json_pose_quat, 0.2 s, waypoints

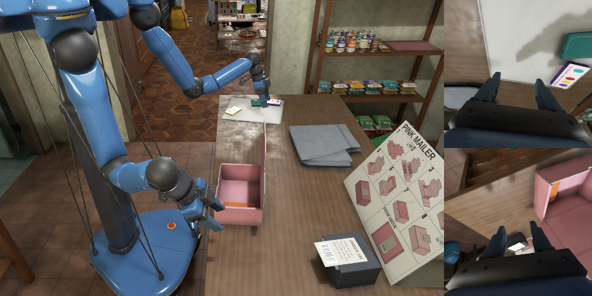R 488 -351 946, 49 28 -82, -14 96 24, 50. L 521 515 880, 34 -2 -94, 3 100 -1, 71. Base. Camera 648 -916 1571, -20 80 -56, 97 23 -2
{"right": {"position": [0.488, -0.351, 0.946], "rotation": [0.263, -0.038, 0.954, 0.136], "gripper": 0.050}, "left": {"position": [0.521, 0.515, 0.880], "rotation": [0.173, 0.014, 0.985, -0.006], "gripper": 0.071}, "base": [0.000, 0.000, 0.000]}

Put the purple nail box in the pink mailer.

{"right": {"position": [0.487, -0.351, 0.945]}, "left": {"position": [0.534, 0.623, 0.871], "rotation": [0.175, 0.021, 0.984, -0.003]}}
